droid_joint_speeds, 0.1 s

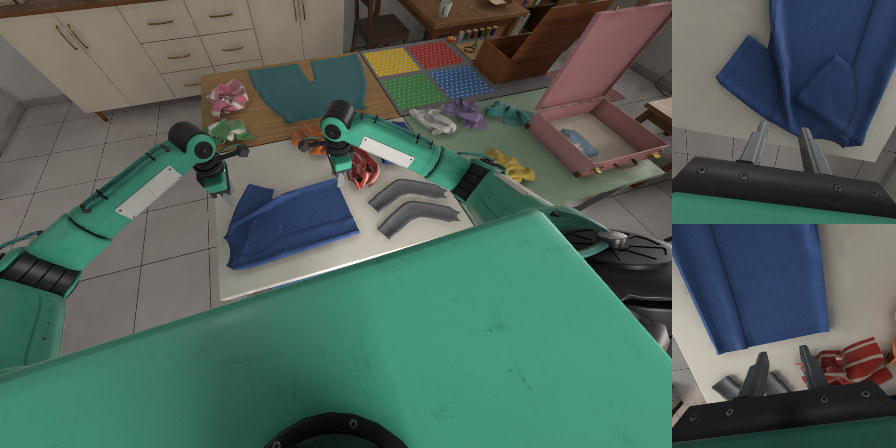R joints 48 33 -55 103 57 -104 -35, 562 -167 932, 1 0 -100, 100 0 1, 40. L joints 58 34 -67 96 64 -96 -34, 591 163 931, 0 -1 -100, -100 0 0, 40. Torso joints 726. Base. Head -18 62. Camera 117 -19 1498, 44 -14 -88, -30 -95 0

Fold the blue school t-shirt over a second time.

[0.03, -0.05, -0.02, -0.19, -0.03, 0.07, -0.11, 0.64, 0.05, -0.17, -0.02, -0.32, -0.04, 0.06, -0.14, 0.64, 0.000, 0.000, 0.000, 0.00, 0.00, 0.00]
